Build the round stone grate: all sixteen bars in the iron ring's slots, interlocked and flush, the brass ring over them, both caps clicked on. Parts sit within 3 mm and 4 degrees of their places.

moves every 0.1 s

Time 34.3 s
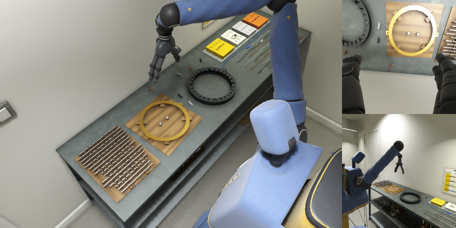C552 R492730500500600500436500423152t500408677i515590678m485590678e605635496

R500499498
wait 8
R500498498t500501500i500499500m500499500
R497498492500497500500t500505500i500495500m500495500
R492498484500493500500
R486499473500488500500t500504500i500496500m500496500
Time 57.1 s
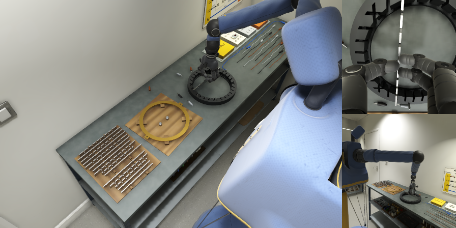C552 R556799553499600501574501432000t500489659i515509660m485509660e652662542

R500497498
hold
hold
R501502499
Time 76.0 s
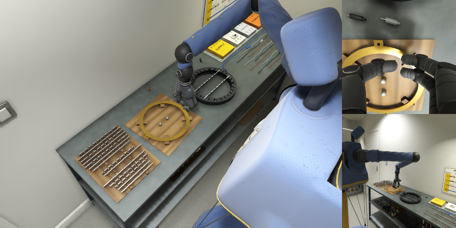C552 R516793490502600498574497433005t500486658i515513660m485514660e600663544

R460499461e446504488
R459498461499500500500
R459500461
R459498462
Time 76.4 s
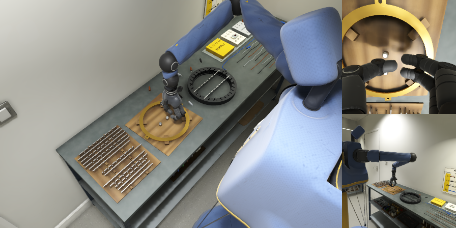C552 R499793474503600497574496433005t500486658i515513660m485514660e577665538

R459499462500500500500e449506481
R459498462500500499500e449504478
R459499461
R459499461499500500500e454505475
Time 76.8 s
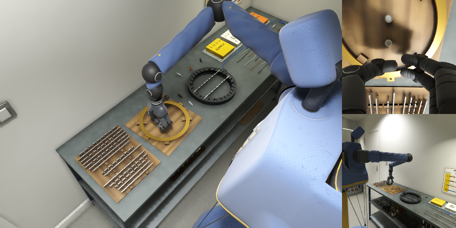C552 R481793458504600497574495433005t500486658i515513660m485514660e555667528

R459498462
R459499462
R460500461500500500500e454496467
R459498461
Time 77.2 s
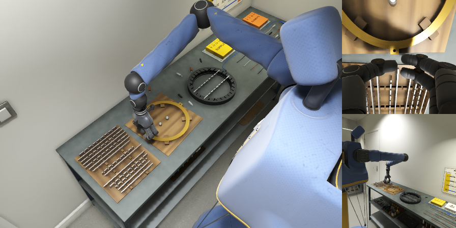C552 R464793442505600496574494433005t500486658i515513660m485514660e536667515

R459498461500500500500
R460500462499500500500
R459499462
R459500462e462495459
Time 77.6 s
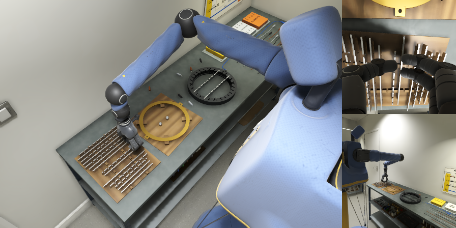C552 R447793426506600495574492433005t500486658i515513660m485514660e519668500

R461503463500500500500e463497457
R464506466e469505460
R474510474e480512471
R484511484
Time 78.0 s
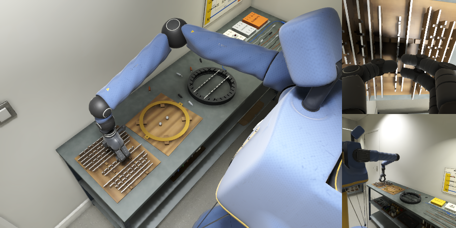C552 R434797414507600495574492433005t500486658i515513660m485514660e506669484

R493507493
hold
hold
hold
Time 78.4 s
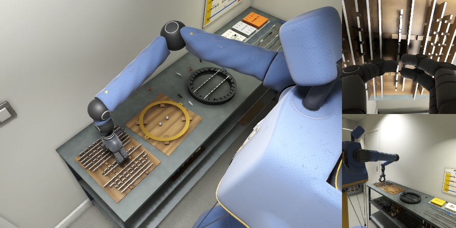C552 R433798413506600495574492433005t500486658i515513660m485514660e505670481

hold
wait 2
R501500500
hold
hold
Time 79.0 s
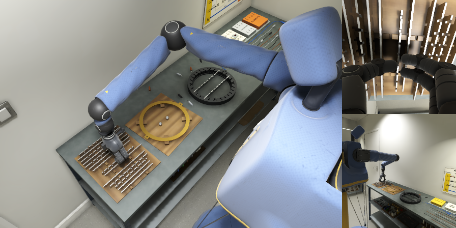C552 R433798413506600495574492433005t500486658i515513660m485514660e505670482

hold
R500504498499501500500
R500509498
R501511499
R500510499
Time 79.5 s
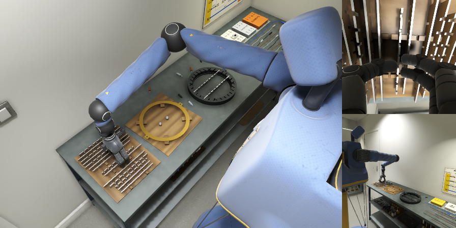C552 R433801413506600494573492433005t500486658i515513660m485514660e505673482

R501508498
R501506498
hold
hold
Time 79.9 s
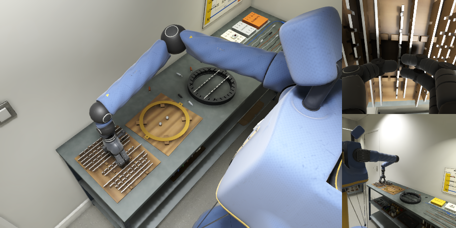C552 R433804413506600494573492433005t500486658i515513660m485513660e505675482

Rt500504500i500496500m500496500
R500500499t500505500i500495500m500495500
Ri500495500m500495500
Rt500499500i500499500m500499500
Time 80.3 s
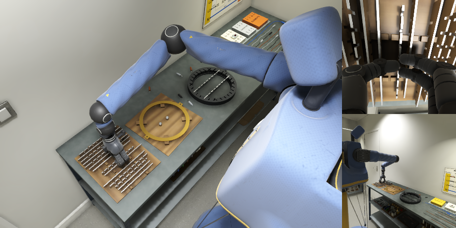C552 R433804413506600494573492433000t500490658i515509660m485509660e505675482

Rt500501499i500498499m500498499
Rt500504497i500496497m500496497
Rt500507497i500494497m500494497
hold
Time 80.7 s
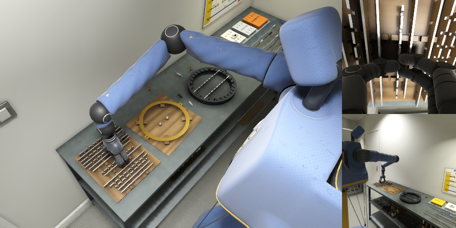C552 R433804413505600494573492433000t500489658i515509660m485509660e505675482

hold
hold
hold
R501498499
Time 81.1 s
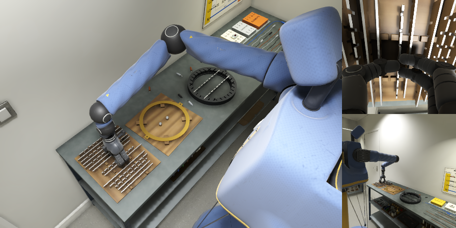C552 R433804413506600494573492433000t500490658i515509660m485509660e505675482

R501496499
R500494499
R500492499
hold
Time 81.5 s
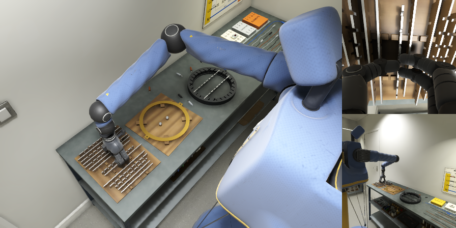C552 R433802413506600494573492433000t500490658i515509661m485509661e505674482

R500496498
hold
R500498499
R501498499
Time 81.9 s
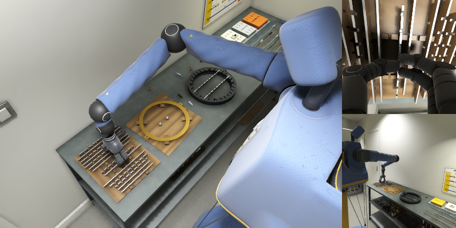C552 R433802413506600494573492433000t500490658i515509661m485509661e505673482

R501491499
R500484499
R501479500
R504478503
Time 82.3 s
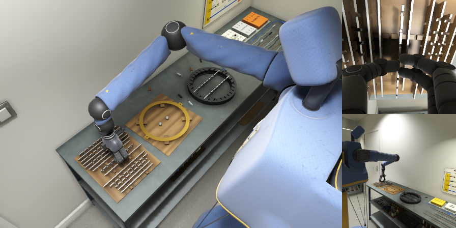C552 R433797413506600494573492433000t500490658i515509661m485509661e506670483

R512479515
R521482527501500500500
R529487537e526485534
R533491541
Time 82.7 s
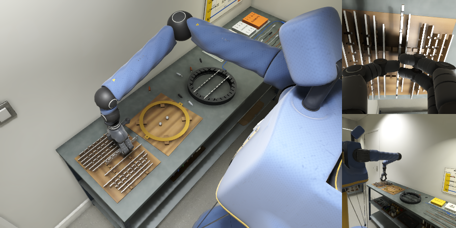C552 R440790423505600495573493433000t500490658i515509661m485509661e513664493

R535495543
R535497544501500500500
R535499544
R535499543e538495534
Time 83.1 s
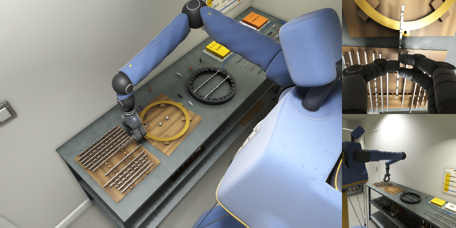C552 R455789442504600496574494433000t500490658i515509661m485509661e529661509

R535499543e539494532
R535499543501500500500e539494529
R535499543e541497528
R534497543501500500500e542495527
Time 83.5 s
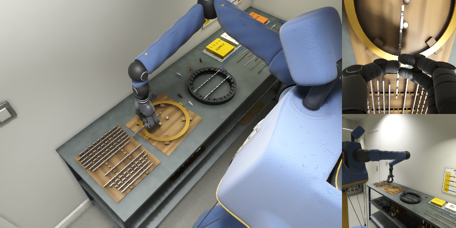C552 R469789461504600496574495433000t500490659i515509661m485509661e546659523

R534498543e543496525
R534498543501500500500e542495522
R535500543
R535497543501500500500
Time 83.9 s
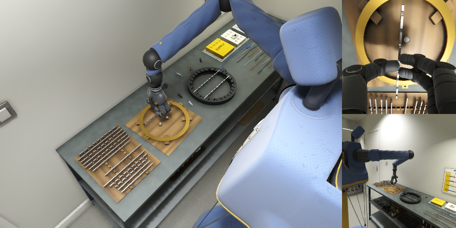C552 R482789477503600497574496432000t500490659i515509661m485509661e565656533

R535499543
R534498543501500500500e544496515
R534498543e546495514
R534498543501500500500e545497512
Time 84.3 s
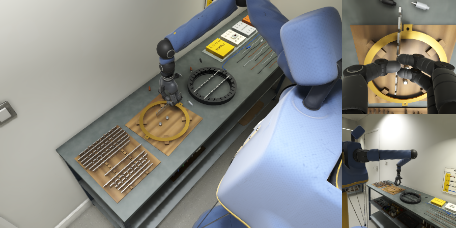C552 R498789499503600498574496433000t500493657i515506659m485506659e584655540

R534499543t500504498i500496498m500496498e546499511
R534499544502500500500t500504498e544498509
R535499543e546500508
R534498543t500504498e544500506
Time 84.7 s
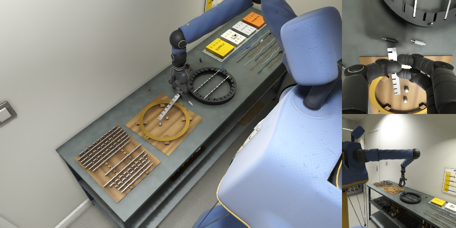C552 R513789518502600499574498433000t500494656i515505659m485505658e604654544

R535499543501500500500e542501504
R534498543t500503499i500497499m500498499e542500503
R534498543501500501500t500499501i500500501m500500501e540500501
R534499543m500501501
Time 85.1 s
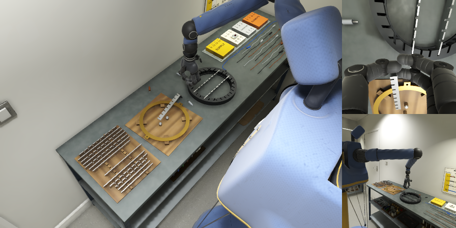C552 R527789536502600500574499433000t500493657i515506659m485506659e622653545

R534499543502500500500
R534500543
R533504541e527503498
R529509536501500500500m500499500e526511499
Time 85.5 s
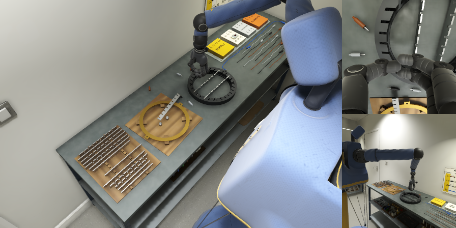C552 R541790555502600501574499433000t500492658i515506660m485507660e636654544

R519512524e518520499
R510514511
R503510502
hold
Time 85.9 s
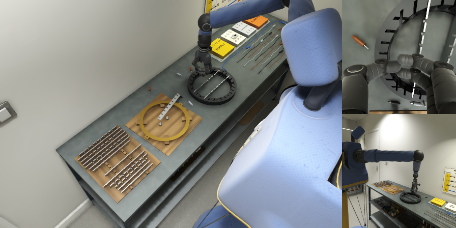C552 R547795562501600501574500433000t500492658i515506660m485506660e641660544

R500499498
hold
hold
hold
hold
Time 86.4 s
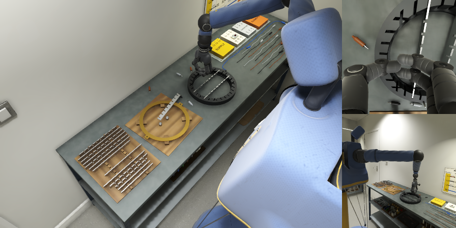C552 R547796562502600502574500433000t500492658i515506660m485506660e641660544

hold
hold
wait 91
R499490497
R496484493501500500500t500497501i500503500m500503500
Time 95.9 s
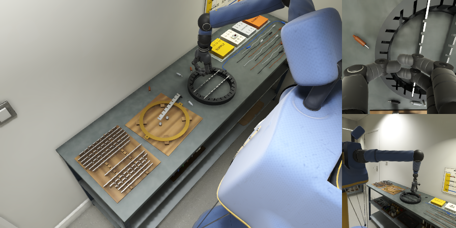C552 R547795562502600502574500433000t500492658i515506660m485506660e641659544

R485484481501499500500t500488501i500511500m500511500
R475489468502498499500t500482501i500513499m500513499
R467493460502497499500t500483501i500516500m500516500
R465496457502497499500i500513500m500513500e462498503
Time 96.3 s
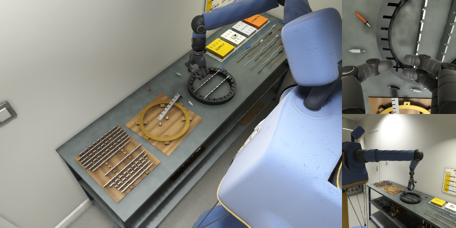C552 R536790549502600504576501435023t500475659i515520659m485520659e634658545

R465499457502497499500t500495500i500509501e458497502
R465499456502497499500e454498500
R466499456501497499500
R466497457501497499500
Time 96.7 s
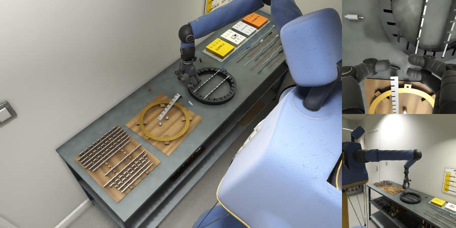C552 R521790531503600507579502438032t500472659i515526660m485527660e615656545

R466498457502497499500
R465499456502497499500e447501493
R465500456502497499500e447500491
R466502457502497499500e448503489
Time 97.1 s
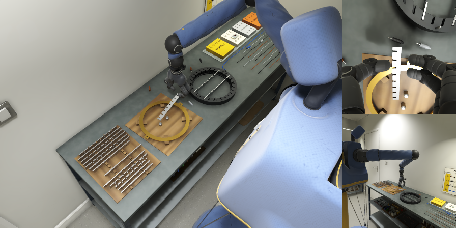C552 R506791513505599510581502442032t500472659i515527660m485527660e594656542

R469507460501498499500e452509488
R472510466501498499500
R482513477
R491513488
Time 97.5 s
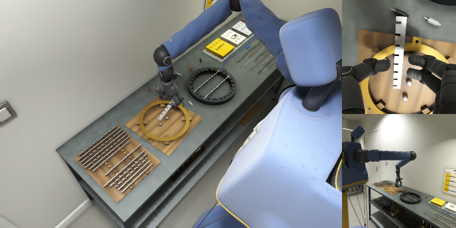C552 R496796501506599512583502444032t500472659i515527660m485527660e576660537

R498508495
R500502498
hold
hold
hold
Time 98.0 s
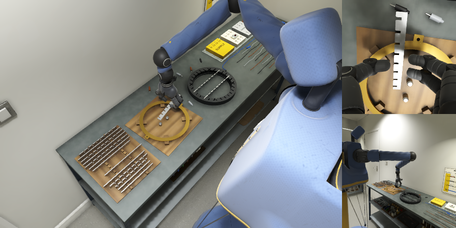C552 R496797501506599512583502444032t500472659i515527660m485527660e575661537

R499507498501500500500
R498514498
R498515498
R499510498
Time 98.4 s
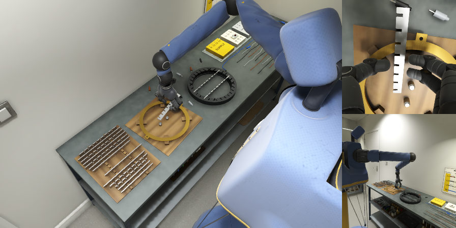C552 R495802501506599512583502444032t500472659i515527660m485527660e573665536

R500506498
R500504498
R500502499
hold
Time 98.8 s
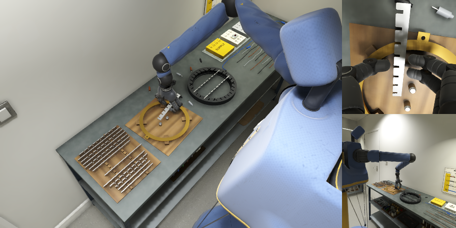C552 R495805501506599512583502444032t500472659i515527660m485527660e572666536

hold
hold
R501501498
R501503498
R500503499
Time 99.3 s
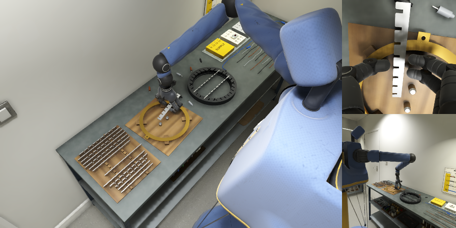C552 R496806500506599512583502444032t500472659i515527660m485527660e573667536

R500502499
hold
hold
hold
Rt500507500i500495500m500496500
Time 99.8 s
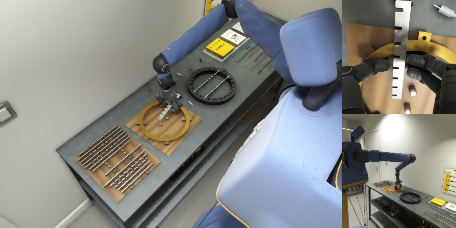C552 R496806500506599512583502444032t500472659i515527660m485527660e572667536

hold
Ri500495500m500496501
Rt500503500i500495500m500496501
Rt500502500i500495500m500495500
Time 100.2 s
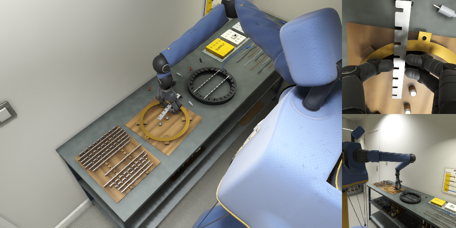C552 R496806501506599512583502444021t500479659i515521660m485523660e572668536

Ri500495500m500495500
Rt500498500i500500499m500495500
Rt500499500i500499500m500499500
Rt500502498i500498499m500498499
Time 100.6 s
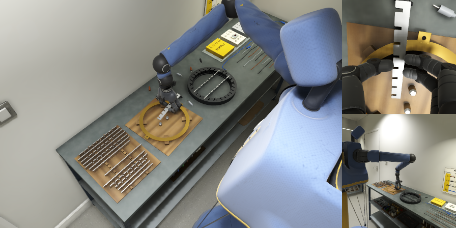C552 R496806500506599512583502444018t500478659i515519660m485518661e572667536

hold
Rt500504498i500497499m500498499
Rt500503499
hold
Ri500497499m500498499
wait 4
R500498499
R500496499
R500494499
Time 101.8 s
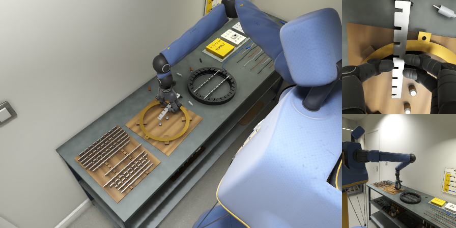C552 R496806501506599512583502444017t500479659i515518660m485518660e573667536

R500491498t500504498i500496498m500497499
R500487498e500492500
R500484498t500505498i500495498m500496499
R499486499
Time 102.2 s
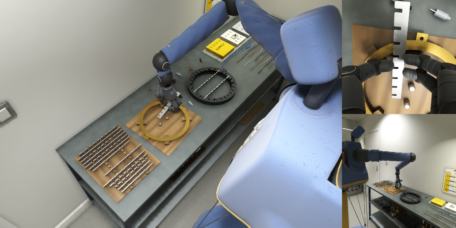C552 R495801501505599512583503444016t500479659i515518660m485518660e573664537

R500493499t500506497i500494498m500495498
R500496499t500507497
hold
Rt500508496i500493497m500494498
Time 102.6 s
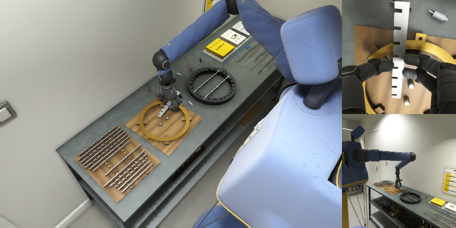C552 R495800501506599512583502444016t500479659i515518660m485518660e573663537

R500493498
R501484499
R507478503500504500500
R517479511500512501500
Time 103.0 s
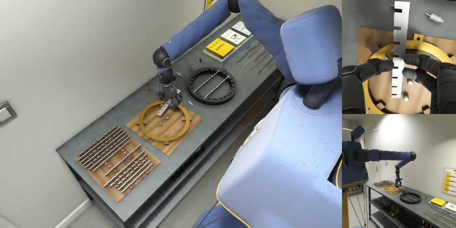C552 R496795501506599512581503442016t500479659i515517661m485517661e575660537

R525484516500517501500
R529488518500519502500e536496510
R529492519499520501500
R529495518499521501500
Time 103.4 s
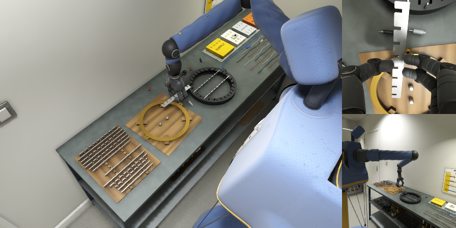C552 R508791509506599510563504423016t500479659i515517661m485517661e590658542

R529498518499521501500
R529499518500520501500
R529498519500520501500
R529498519500520501500e540502505
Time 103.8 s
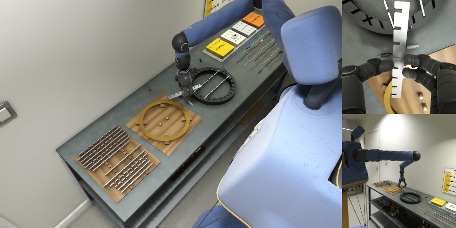C552 R520790517507600507538504407016t500479659i515517661m485517661e606660545

R529498518500520502500e539502503
R529498518500520502500e540504502
R528497519500520501500e538505501
R529498519499520501500e539503500
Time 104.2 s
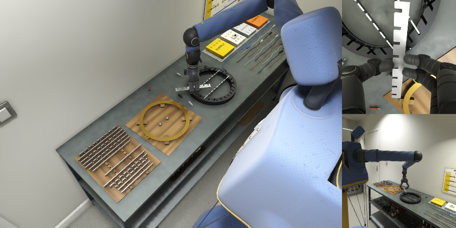C552 R532790525506600505509504401016t500479659i515517661m485517661e623661545

R529498518499520501500
R529498518500520502500
R529499518500520502500
R529498519500520501500
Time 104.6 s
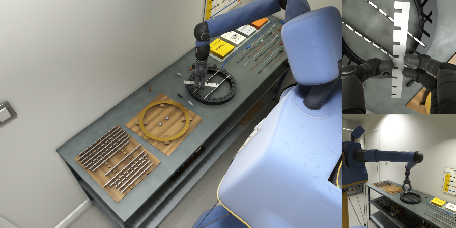C552 R544790534504600502480503402016t500479659i515517661m485517661e639662545

R528499518500520501500
R528500518500520501500
R529502518500520502500
R529505518500520502500t500509495i500492496m500494497e535504492
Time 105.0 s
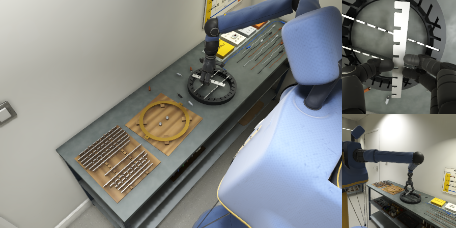C552 R556791542502600501452502412016t500479659i515517661m485517661e654665542

R527509517500519502500e528504492
R523512515500516501500e522505495
R516515509500511501500
R507514503
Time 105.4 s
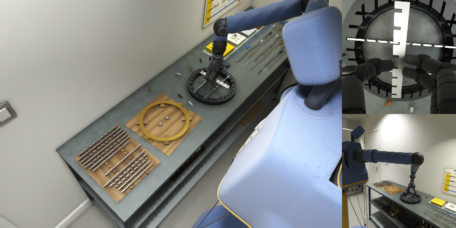C552 R566797549500600500433500425016t500479659i515517661m485517661e664666539

R501511500500501500500
R500509499
R500506499
hold
